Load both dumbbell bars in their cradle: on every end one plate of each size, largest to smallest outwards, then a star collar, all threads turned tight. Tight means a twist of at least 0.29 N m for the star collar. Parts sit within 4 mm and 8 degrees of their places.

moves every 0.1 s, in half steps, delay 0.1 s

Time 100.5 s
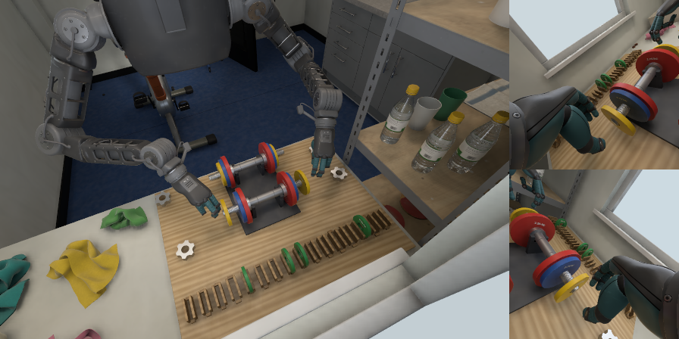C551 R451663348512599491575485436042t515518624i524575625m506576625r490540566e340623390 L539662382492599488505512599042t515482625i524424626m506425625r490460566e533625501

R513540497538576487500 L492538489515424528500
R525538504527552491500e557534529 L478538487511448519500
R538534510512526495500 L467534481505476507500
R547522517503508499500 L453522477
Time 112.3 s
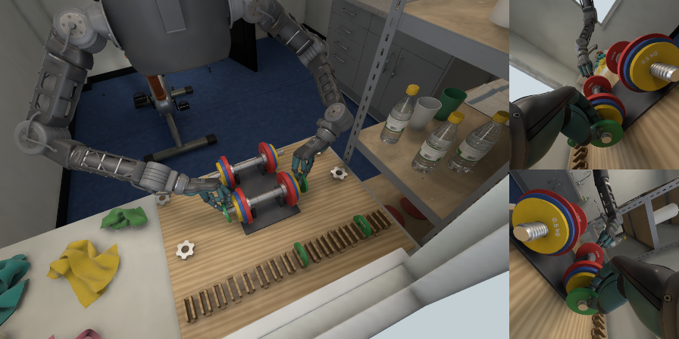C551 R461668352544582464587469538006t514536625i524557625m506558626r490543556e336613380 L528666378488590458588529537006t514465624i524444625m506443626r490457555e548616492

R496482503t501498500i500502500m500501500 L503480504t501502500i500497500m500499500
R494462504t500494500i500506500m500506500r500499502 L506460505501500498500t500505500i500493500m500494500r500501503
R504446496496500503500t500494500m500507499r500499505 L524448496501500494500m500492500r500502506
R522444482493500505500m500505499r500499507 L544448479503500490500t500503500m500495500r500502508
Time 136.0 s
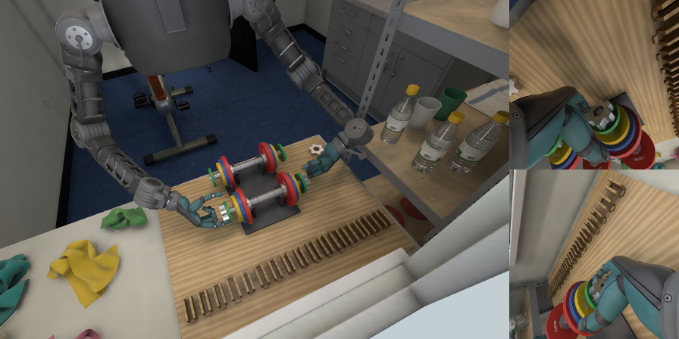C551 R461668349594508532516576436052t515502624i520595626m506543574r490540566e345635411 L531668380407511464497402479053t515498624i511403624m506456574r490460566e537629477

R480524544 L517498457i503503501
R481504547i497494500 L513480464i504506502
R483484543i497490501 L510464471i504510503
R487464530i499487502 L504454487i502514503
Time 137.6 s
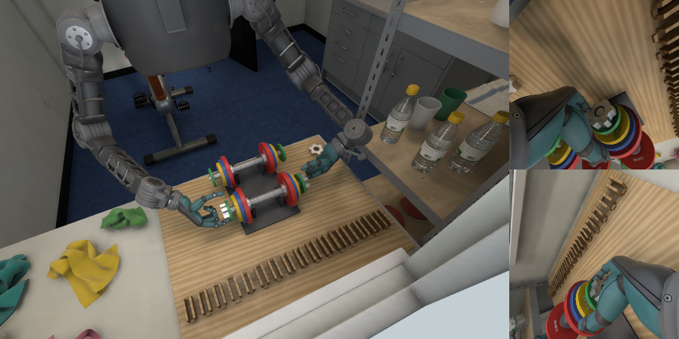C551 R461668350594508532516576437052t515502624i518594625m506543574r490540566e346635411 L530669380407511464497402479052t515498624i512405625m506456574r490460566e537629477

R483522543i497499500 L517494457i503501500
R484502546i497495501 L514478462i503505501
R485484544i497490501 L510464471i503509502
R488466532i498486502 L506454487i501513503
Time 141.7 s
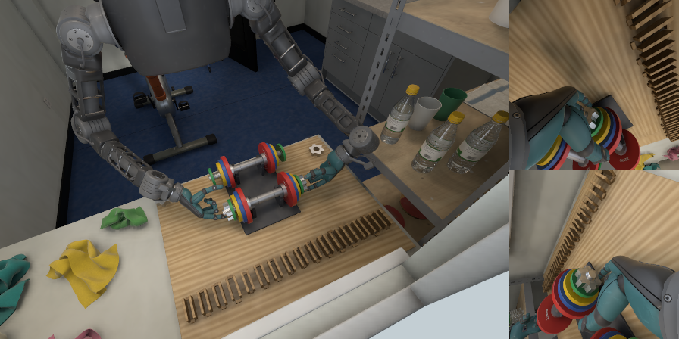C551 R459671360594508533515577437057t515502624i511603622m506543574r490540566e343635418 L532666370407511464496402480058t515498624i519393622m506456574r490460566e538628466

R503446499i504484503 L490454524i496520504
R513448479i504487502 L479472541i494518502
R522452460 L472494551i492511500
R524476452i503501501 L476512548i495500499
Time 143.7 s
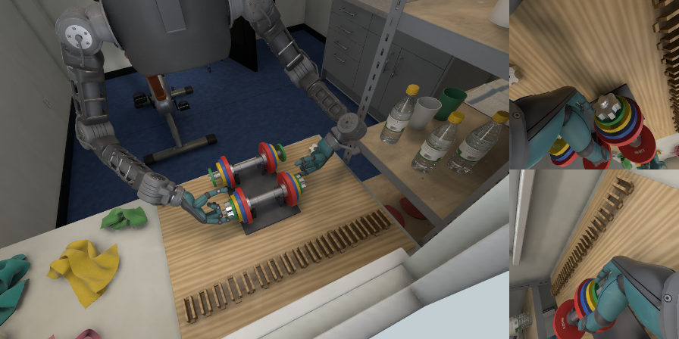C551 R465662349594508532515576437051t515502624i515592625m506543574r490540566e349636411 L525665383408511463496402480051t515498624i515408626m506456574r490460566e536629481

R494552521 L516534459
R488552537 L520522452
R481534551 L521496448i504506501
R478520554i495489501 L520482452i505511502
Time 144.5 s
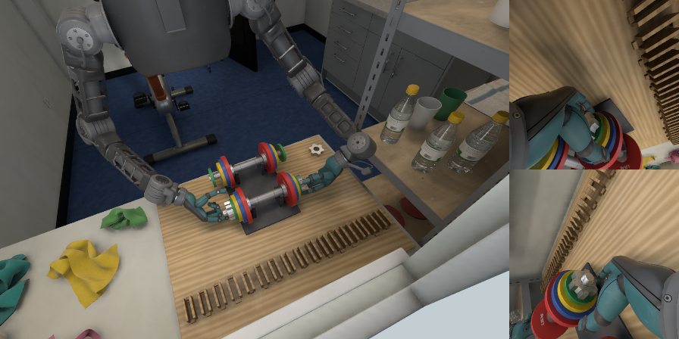C551 R462676358594508532515576437049t515502624i514589625m506543574r490540566e346637418 L531671369407510464497402480049t515498624i517410626m506456574r490460566e537629464

R523410445i501505500 L462456595i498496499
R499434506i502503500e480490490 L490440529i498497499
R484486532 L510464476i499497500
R486526524 L513506464
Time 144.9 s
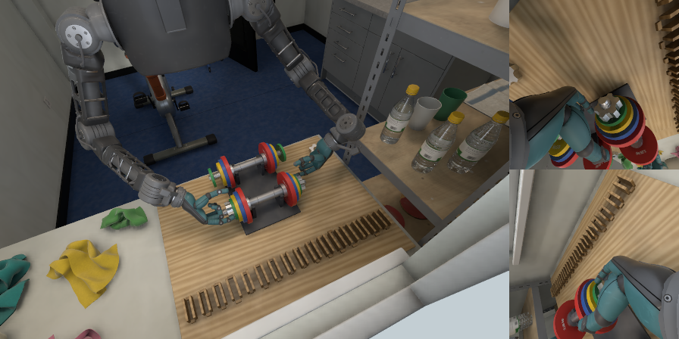C551 R465662350594508532515576437050t515502624i515591625m506543574r490540566e349636410 L525664382408511463496402480050t515498624i515409625m506456574r490460566e535629482

R492550521 L514532462
R489554530i498501500 L521526454
R483544547i496502500 L521504448i504503501
R478530563i494498500 L521484450i505509502
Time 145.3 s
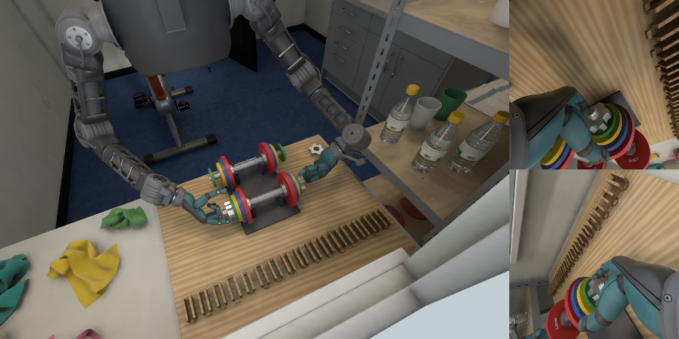C551 R464669353595508532516575435054t515502624i521599625m506543574r490540566e347636413 L528669375407511464497402478055t515498624i511399623m506456574r490460566e536629473

R485532544i493488502 L515500461i505514503
R502550510i495480504 L508536475i504520503
R511546483i497483502 L491548518i501518502
R506526487i500496500 L473528567i499504500
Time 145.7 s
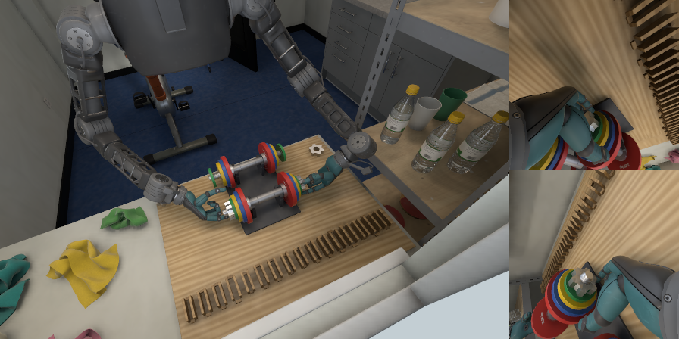C551 R462677358594508532515576437050t515502624i514590626m506543574r490540566e345636418 L531672369407510464497402480049t515498624i517412626m506456574r490460566e537629464

Ri501503500 L470510574i498496500
L483502543i498494500
hold
Li499498500
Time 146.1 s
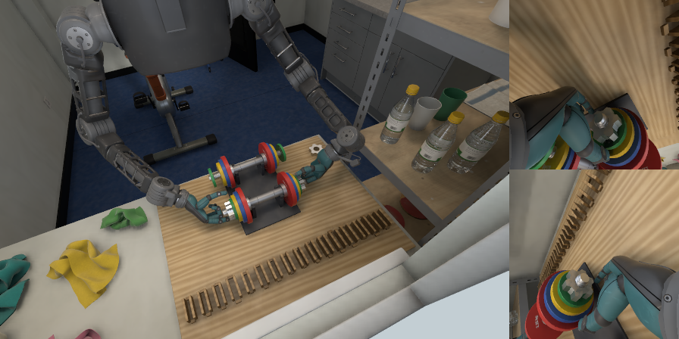C551 R462679358594508533515576437050t515502624i514591626m506543574r490540566e347637417 L526675380407511464496402480049t515498624i516410626m506456574r490460566e535630476

Rt500503500 Lt500497500i499501500
R504492487513498502500t500505500i500498499 L504504497487500500500t501495500i500503500
R512482463530494504500t500505500i500495499 L510506489470500498500i500505500
R515478452540492504500t500505500i500492500 L512506486459498497500t500495500i500503500
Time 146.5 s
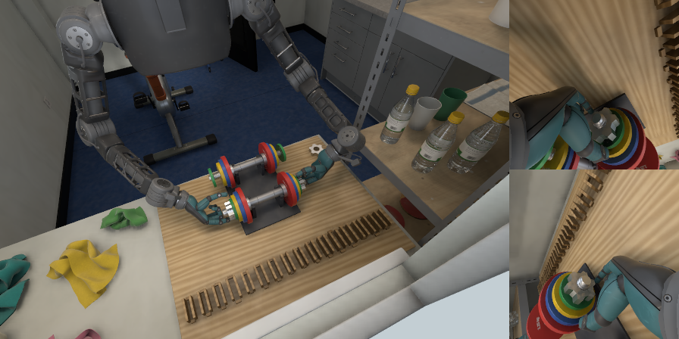C551 R463678356594507534515580442046t515505624i515589625m506543574r490540566e347636415 L527675379407509463496401486046t515494624i515411626m506456574r490460566e535630476

R511484465545492504500t500507500i500493500 L507504490454498497500t500493500i500505500
R505492485534494504500t500511500i500487500 L504504497467500499500t500489500i500510500
Rt500511500i500488500 L501504503485500499500t500489500i500510500
Rt500510500i501500500 Lt499500500i500511500
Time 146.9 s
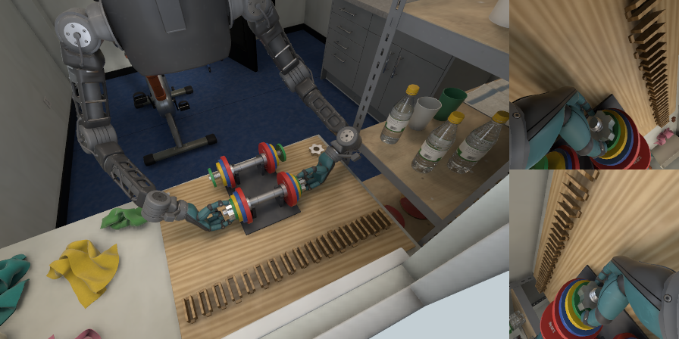C551 R464675350592500539515592465033t515514624i514579625m506543574r490540566e353635405 L528675377407500462495401512034t515487624i515420626m506456574r490460566e530632479

Rt501505499i502493499 L500500500t501495499i501506499
Rt502515498i503481497m500500497r500500497 Lt501483497i502516497m500500497r500500497
Rt502525494i503470493 Lt502472494i503525494
Rt502526494i503471493m500500497r500500497 Lt502472494i503526494m500500497r500500497
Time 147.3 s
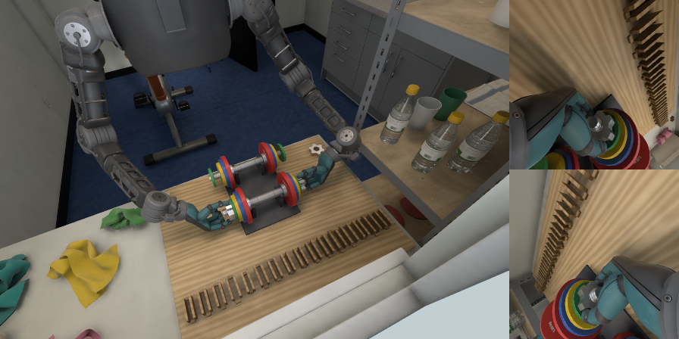C551 R464675350592500539515592465031t515515624i515579625m506544572r490540564e354635404 L528675377408501462494401512031t515486624i515422625m506456573r490460564e530633479

Rt502529493i503469492m500500497r500500497 Lt502469493i504529492m500500497r500500497
Rm500500497 Lm500500497
Rm500500497r500500497 Lm500500497r500500497
Rm500500497r500501497 Lm500500497r500499497
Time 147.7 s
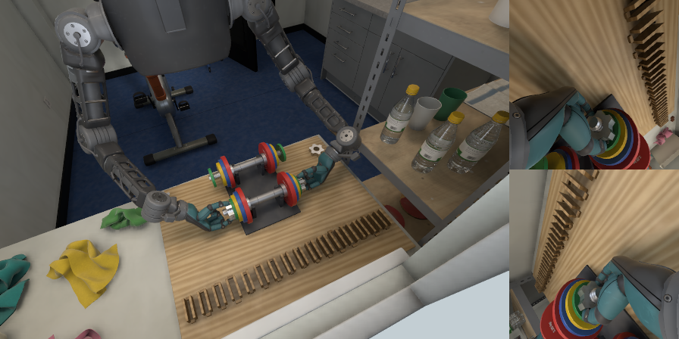C551 R465675350592500539515592465030t515516624i514578625m506544569r490540561e354635404 L528675377408501462495401512030t515485624i515423625m506456569r490460561e530633479

R500500500509500504500 L503500499490500497500
R500502500522500509500m500500497r500501498 L503500499478500491500m500500497r500499498
R500502500530498513500 L502500496469500487500
R502502501533498514500t505529493m500501498r500501498 L504500497467498486500m500500497r500499498
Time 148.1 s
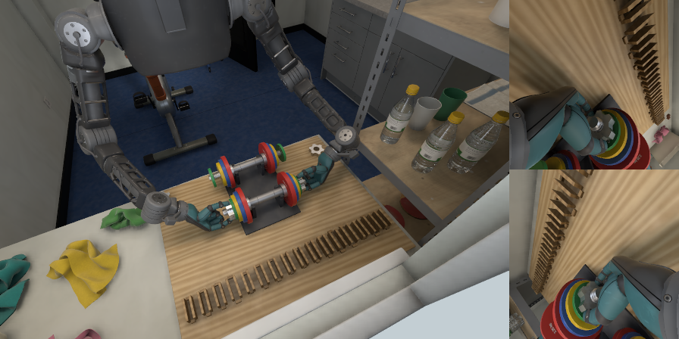C551 R465675350592500539511596473030t512515624i515577625m507544565r490542558e354635403 L528675377407500462491403521031t517485624i515423625m506456565r490458557e529633480

R501500503533500514500 L503500499466498487500
R500500504534500513500t511529493i502471492m500501499r500501499 L503500499467500486500t498469493m500499499r500499499
R500500504529498510500 L503498499470500487500
R502500501521498508500t514529494 L504498497478498491500t494470493
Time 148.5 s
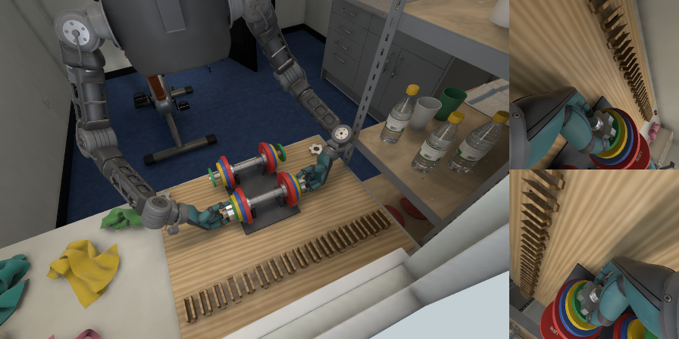C551 R464675350592500538502600494030t507515624i517577625m506545563r490543556e357634398 L528675377407501462483410541031t521485624i514423625m506455563r490457556e525635484

R500500500493500496500t516530494 L500500500507500504500t493470492
Rt518530493
hold
R502498496
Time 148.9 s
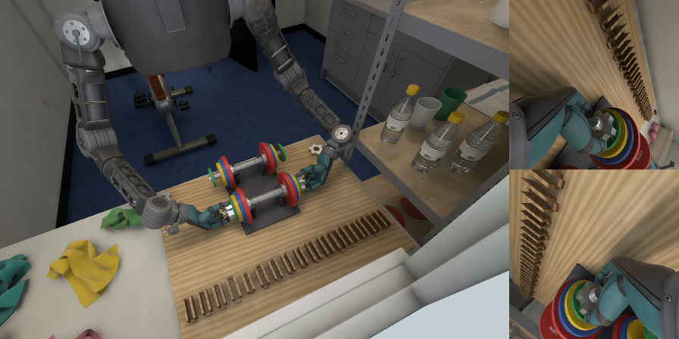C551 R464675350592500539503600491031t510515624i517577625m507545563r490543556e357634398 L528675377407500462484409539030t516484624i515423625m506455563r490457556e525635484

hold
L504498497493500496500
Rt516531493 L504496497481498493500
L504496496472498488500
L504496496467498486500
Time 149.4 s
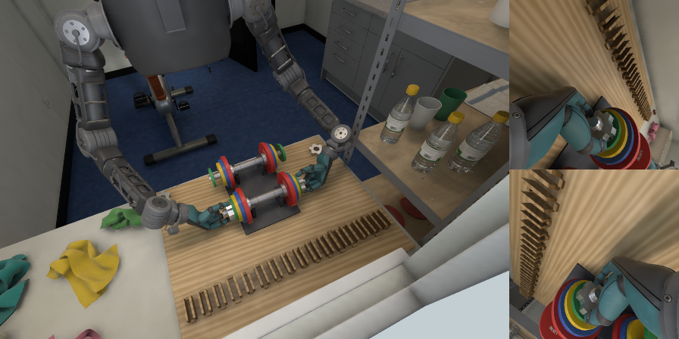C551 R464675350592500539504600491031t510515624i516577625m507545563r490543556e357634398 L528675377407501462482412543030t516484624i514423625m506455563r490457556e523635485

L505494494469500487500
Rt517531492 L505494494475498492500
L505494494481498493500t495472493i505530492
R502498496500500500500 L502498496500500500500
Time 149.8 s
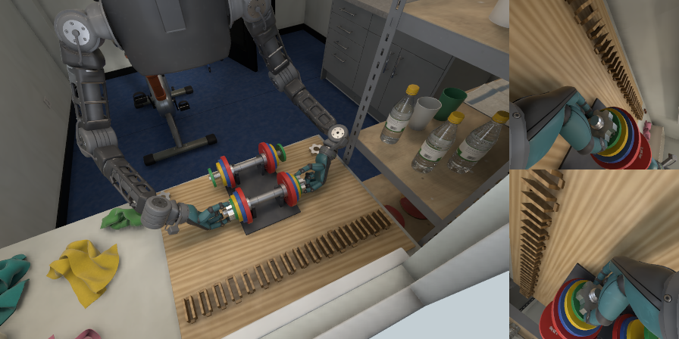C551 R464675350592500539504600491031t511515624i516577625m507545563r490543556e357634398 L527676378407501462475422558029t518483624i513423625m506455563r490457556e519636486

Lt500475494
Rt516531492
Lt504476494
Rt513531492i501472493
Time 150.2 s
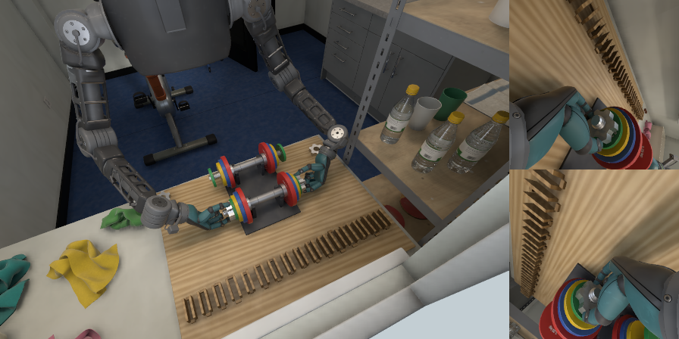C551 R464675350592500539504599490032t516514624i516577625m507545563r490543556e357634399 L527676378407501462476421557025t510480624i514424625m506455563r490457556e519636486

Rt511529493i502473493 Li505527493
R504498493498500499500t505514498i500487498 L505490489501500503500t501488498i502513498
R506496492491500496500t499500500i502500500 L507486486508498506500t499500500i500499500
R506496492491500496500t500498500i502502500 L508484484508498506500t500502500i500498500
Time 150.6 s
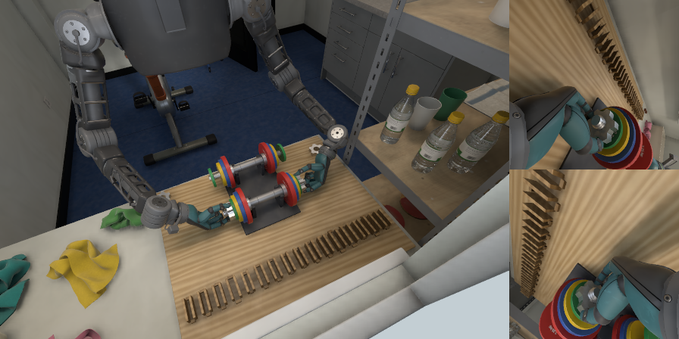C551 R464675350592500539505599489032t518514624i514577625m507545563r490543556e357634399 L527676378407501462476421556026t511481624i514424625m506455563r490457556e520636486

Rt501496500i502504500 Lt502504500i500497500
Rt500490499i500510500m500499503r500499503 Lt505512500i501492500m500501503r500501503
R502500501500500500500t499496500i500505500m500499506r500499505 L501498498500500500500t506508500i502496500m500501506r500501505
R501500503483502498500t498492500i499510500m500500506r500499505 L496502503516500504500t505513500i502488500m500500506r500501505
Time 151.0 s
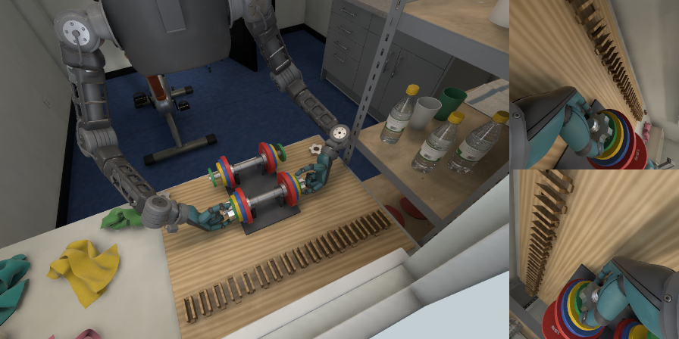C551 R465675349592500539507599485040t517509624i516584625m507545564r490542557e357634399 L528674376408500461478418553036t511487624i513417625m506455564r490457556e521636485

R501500503459504493500i499505500m500500506r500499505 L494504504538500508500t502507500i501493500m500500506r500501506
R500498504439506487500t499496500m500500505r500499505 L495500502558500513500t500504501i500496500m500500505r500501505
R503498504428506484500r500499504 L496496498570498517500r500501504
R501498503440506486500m500500502 L497494496575498520500m500500502
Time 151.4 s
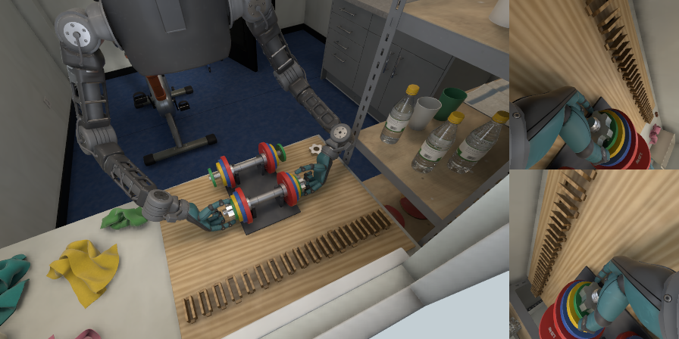C551 R465675349593505536511592461051t516501624i515592625m507544572r490541564e353635404 L527675376408504462482407533052t515499624i515408625m506456572r490459564e526634484

R500498500468504493500 L500496496577498521500
L502496496559498516500
L501498498530500508500
hold
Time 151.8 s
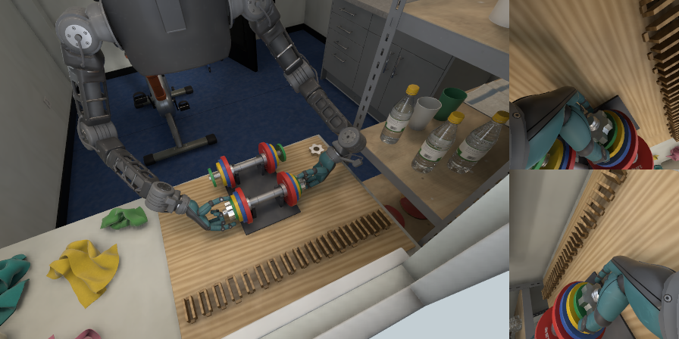C551 R466674349594508532515576437051t515501624i515592625m506544574r490540566e351636410 L528674376408510463495401485051t514498625i515408625m506456574r490460566e535630474

hold
hold
hold
hold
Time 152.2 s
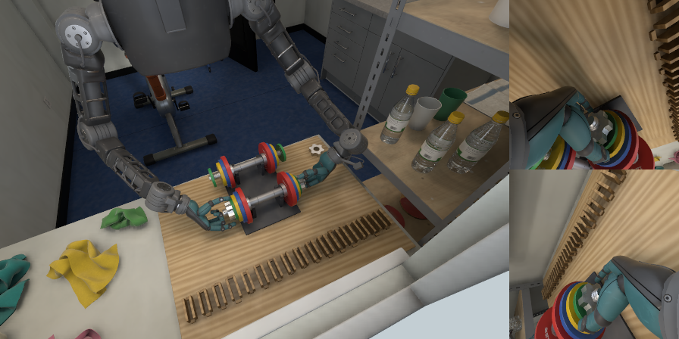C551 R466674349594508532515577438051t515501624i515592625m506544574r490540566e351636411 L527674376407510463496402481051t514498625i515408625m506456574r490460566e535630472

L499500497
hold
hold
hold
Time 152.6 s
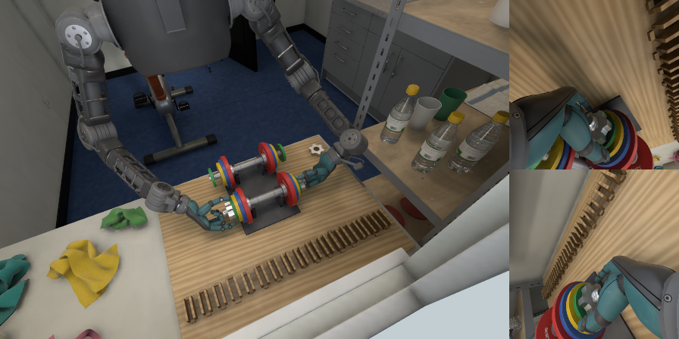C551 R466674349594508532515577438051t515501624i515592625m506544574r490540566e351636410 L527674375407510464496402482051t514498625i515408625m506456574r490460566e535630472

R500500500504498500500t499502500i500499500 L502500501496500498500i500501500
R497502501521496504500t499505500i500495500 L501504503475500496500t500497500i500505500
R496504500539494506500t500505500 L502506505453500492500t500491500i500505500
R495504502550494507500t500501500i500495500 L500508509437500491500i500505500
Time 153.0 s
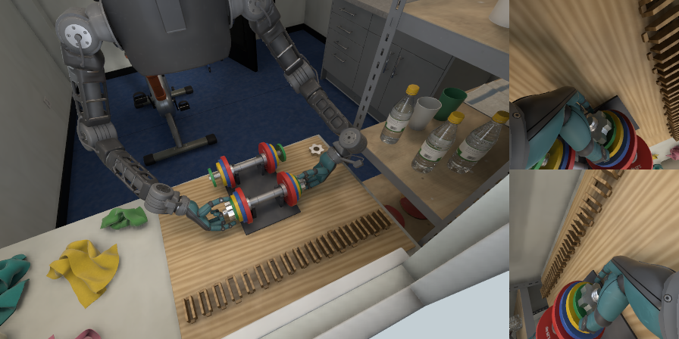C551 R465675350594506534514582445048t515503624i515589625m506544574r490540566e351636409 L528674376408508463495400492048t514497625i515411625m506456574r490460566e534631474

R497502501548492506500t500499500i500490500 L502506505438500489500t500490500i500510500
R500500500531494504500t500498500i500488500 L501504503459500493500t500491500i500512500
Ri500488500 Lt500491500i500512500
Rt500505500i501498500 Lt501500500i501501500
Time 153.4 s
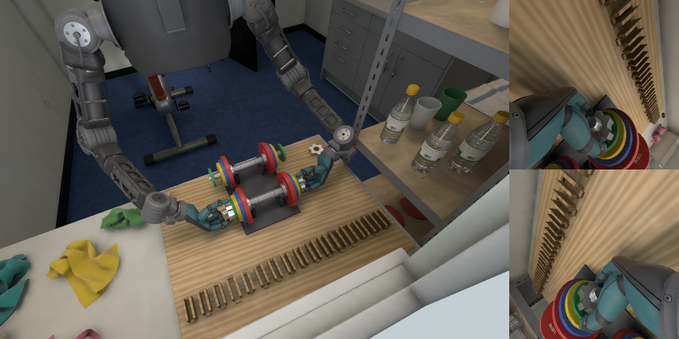C551 R464675350592500539512595471043t515503624i515579626m506544574r490540566e354635403 L528675376408500462489404527033t514487625i515421625m506456574r490460566e528634482

Rt500511500i501494499m500500498r500500498 Lt501490498i502511498m500500498r500500498
Rt500511500i501493499m500500497r500500497 L500500500t502478496i503522496m500500497r500500497
Rt500512499i501488498m500500497r500500497 Lt502473494i503527494m500500497r500500497
Rt500510499i501486498m500500497r500501497 Lm500500497r500500497
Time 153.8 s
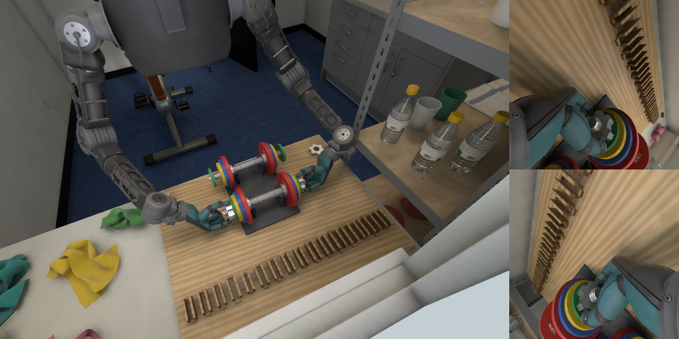C551 R464675350592500539512595470033t515512624i515578625m507544572r490540563e354635403 L527675377408500462489404527031t515486624i516422625m506456571r490460563e527634482

Rt501511499i502484498m500500497 Lt502470493i503530492m500500497r500500497
Rt501512499i502483497r500501498 Lm500500497r500500497
Rt501513499i502482497m500500498 Lm500500497r500500497
Rt501514498i502481496r500500499
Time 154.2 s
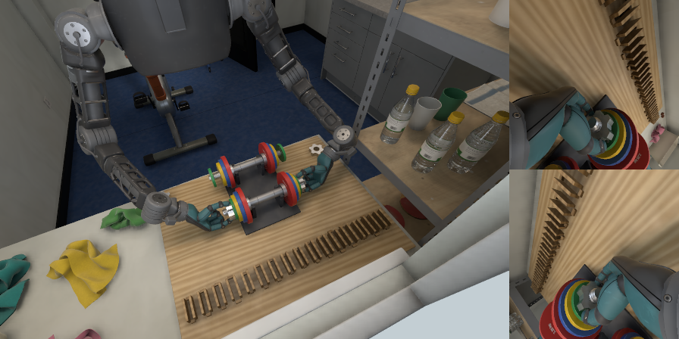C551 R464675350592500539512595470032t515514624i515578625m507544568r490541561e354635403 L527675377408500462489404527031t515485624i515423625m506456568r490460560e527634482

Rt501515498i502480496r500500499 Lm500500497r500499498
Rt501517498i502478496m500500499 L502500501498500499500
L500500500487500496500m500500497r500499498
Rt501519497i502476495m500500498r500501499 L500500500476498490500
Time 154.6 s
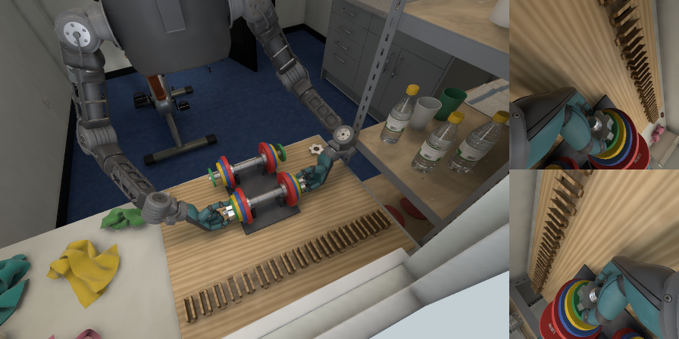C551 R465675350592500539512595470032t515514624i515577625m507544567r490542559e354635403 L527675377408500462488405528031t515485624i515423625m506456564r490459557e527634482

L503498499469498487500
Rt502521496i503474494r500501498 L503498499469500487500t499471493m500499499r499498499
L503498499466500487500
Rt502523496i504472493m500501499 L504498497466500487500t494471493r500499500
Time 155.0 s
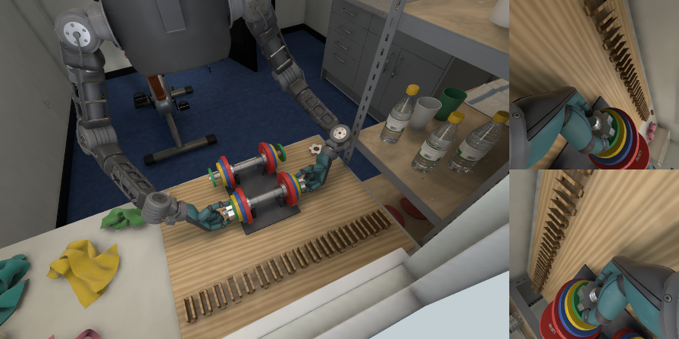C551 R465675350592500539512595470031t515514624i514577625m507544565r490543558e354635403 L527675377408500462481413546031t521485624i513422625m506455562r490457556e523635485

Rt503524495i504471492r500500499 L501498498474498489500
Rt503525495i503470492m500501498 L504498497482498491500t491471493
L503498499485500495500
L503498499487500496500t490471493
